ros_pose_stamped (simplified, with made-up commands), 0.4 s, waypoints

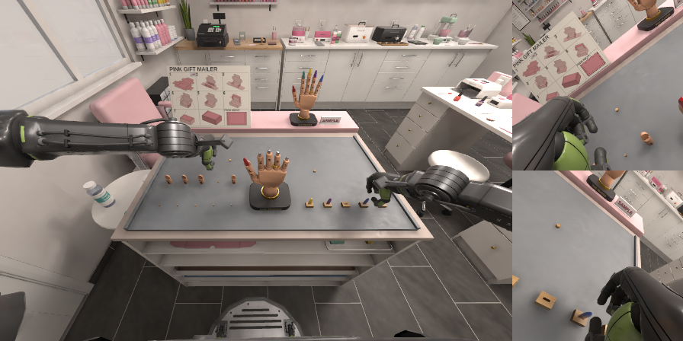R 435 -398 63, -1 0 -100, 100 -10 -1, 8, tips 17 30 106, 18 64 108, 6 43 74, -10 40 66, -21 39 59. L 524 133 156, 13 -5 -99, -99 3 -13, 11, tips 18 -28 106, 18 -66 107, 6 -43 74, -10 -40 66, -21 -39 59. Base. Head -1 46. Camera 103 -3 543, 70 -1 -72, -2 -100 0
right_pose: {position: {x: 0.4354, y: -0.3975, z: 0.0629}, orientation: {x: -0.741, y: -0.671, z: 0.003, w: 0.002}}
right_gripper: {position: 0.0085}
right_thumb: {thumb_x: 0.0172, thumb_y: 0.0301, thumb_z: 0.1061}
right_index: {index_x: 0.0176, index_y: 0.0641, index_z: 0.1077}
right_middle: {middle_x: 0.0064, middle_y: 0.0431, middle_z: 0.0740}
right_ring: {ring_x: -0.0098, ring_y: 0.0401, ring_z: 0.0658}
right_little: {little_x: -0.0210, little_y: 0.0388, little_z: 0.0593}
left_pose: {position: {x: 0.5242, y: 0.1335, z: 0.1559}, orientation: {x: -0.692, y: 0.718, z: -0.063, w: 0.032}}
left_gripper: {position: 0.0111}
left_thumb: {thumb_x: 0.0176, thumb_y: -0.0284, thumb_z: 0.1064}
left_index: {index_x: 0.0178, index_y: -0.0660, index_z: 0.1074}
left_middle: {middle_x: 0.0059, middle_y: -0.0430, middle_z: 0.0740}
left_ring: {ring_x: -0.0099, ring_y: -0.0405, ring_z: 0.0659}
left_little: {little_x: -0.0215, little_y: -0.0394, little_z: 0.0591}
base: {forward: 0.0000, left: 0.0000, turn_left: 0.000}
head: {pan: -0.016, tilt: 0.799}

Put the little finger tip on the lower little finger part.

right_pose: {position: {x: 0.4353, y: -0.3969, z: 0.0626}, orientation: {x: -0.741, y: -0.671, z: 0.003, w: 0.001}}
right_gripper: {position: 0.0090}
right_thumb: {thumb_x: 0.0171, thumb_y: 0.0301, thumb_z: 0.1062}
right_index: {index_x: 0.0173, index_y: 0.0638, index_z: 0.1076}
right_middle: {middle_x: 0.0064, middle_y: 0.0432, middle_z: 0.0742}
right_ring: {ring_x: -0.0099, ring_y: 0.0408, ring_z: 0.0651}
right_little: {little_x: -0.0207, little_y: 0.0386, little_z: 0.0593}
left_pose: {position: {x: 0.5592, y: 0.2669, z: 0.0768}, orientation: {x: -0.708, y: 0.699, z: -0.072, w: 0.070}}
left_gripper: {position: 0.0115}
left_thumb: {thumb_x: 0.0176, thumb_y: -0.0283, thumb_z: 0.1064}
left_middle: {middle_x: 0.0058, middle_y: -0.0430, middle_z: 0.0736}
left_ring: {ring_x: -0.0099, ring_y: -0.0407, ring_z: 0.0655}
left_little: {little_x: -0.0213, little_y: -0.0394, little_z: 0.0591}
base: {forward: 0.0001, left: -0.0001, turn_left: 0.000}
head: {pan: -0.019, tilt: 0.799}
